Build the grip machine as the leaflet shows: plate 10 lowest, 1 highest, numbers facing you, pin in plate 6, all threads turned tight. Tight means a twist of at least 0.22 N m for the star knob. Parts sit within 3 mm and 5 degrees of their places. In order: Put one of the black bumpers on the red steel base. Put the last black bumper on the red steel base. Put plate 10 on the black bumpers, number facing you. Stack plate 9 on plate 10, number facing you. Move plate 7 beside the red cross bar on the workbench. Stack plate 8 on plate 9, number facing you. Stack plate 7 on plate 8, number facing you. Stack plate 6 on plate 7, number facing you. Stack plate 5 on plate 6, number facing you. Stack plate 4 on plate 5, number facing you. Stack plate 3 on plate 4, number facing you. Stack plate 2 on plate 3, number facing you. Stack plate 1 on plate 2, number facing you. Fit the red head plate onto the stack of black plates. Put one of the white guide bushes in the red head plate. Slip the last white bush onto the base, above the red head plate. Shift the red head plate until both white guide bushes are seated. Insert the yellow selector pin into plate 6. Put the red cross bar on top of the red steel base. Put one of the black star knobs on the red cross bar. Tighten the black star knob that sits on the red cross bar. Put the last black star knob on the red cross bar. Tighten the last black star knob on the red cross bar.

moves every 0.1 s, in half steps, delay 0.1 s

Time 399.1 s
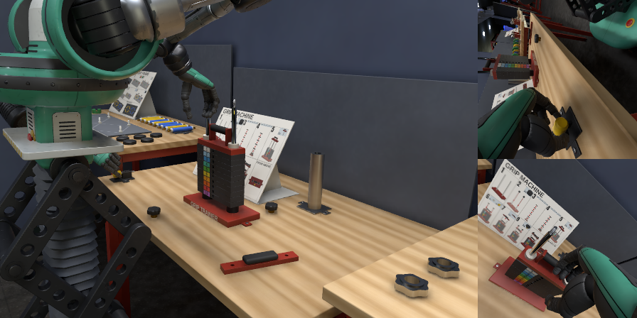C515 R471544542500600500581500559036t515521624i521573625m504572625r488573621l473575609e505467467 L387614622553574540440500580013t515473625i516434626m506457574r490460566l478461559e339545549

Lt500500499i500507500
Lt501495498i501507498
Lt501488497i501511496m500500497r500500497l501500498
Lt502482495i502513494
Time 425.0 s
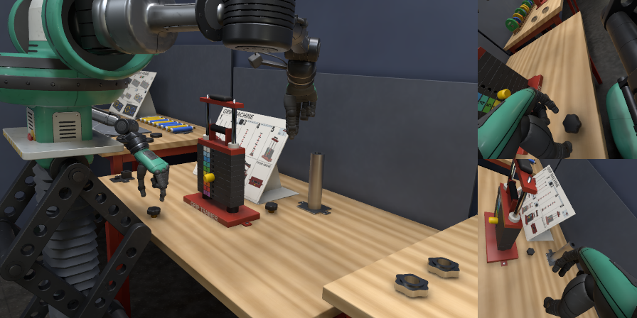C515 R533547497500600500516500599044t515517624i524576625m507576625r490540566l479539559e506489394 L439608537500600500412500547033t515486624i515421626m507456574r490460566l479461559e341532569

L503540488t500494499i500506499m500501500r500500499l500500499
L500530494t500502500i500498500m500500501r500500501l500500501
L500520498
hold
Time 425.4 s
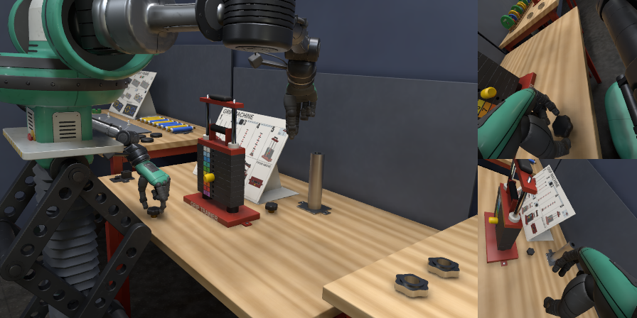C515 R533547497500600500516500599044t515517624i524576625m507576625r490540566l479539559e507489394 L439615536500600500412500547031t515485624i515421626m507457574r490460566l479461560e343536566

hold
hold
Lt500495500i500505500
hold
Lt500495500i500506500
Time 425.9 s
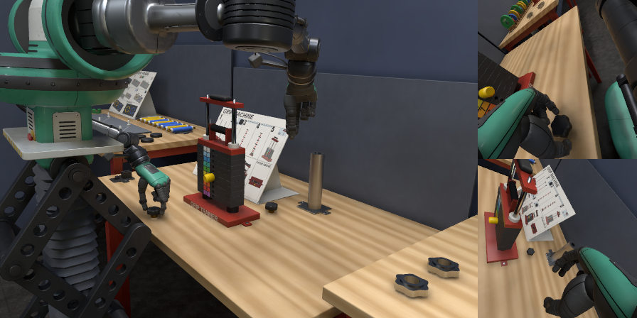C515 R533547497500600500516500599044t515517624i524576625m507576625r490540566l479539559e507489394 L439615536500600500412500547028t515483624i515424626m507456574r490460566l479461560e343536566

Lt500496500i500506500
Lt500496500i500506500
Lt500498500i500503499
Lt501493499i501508498m500500498r500500498l500500498
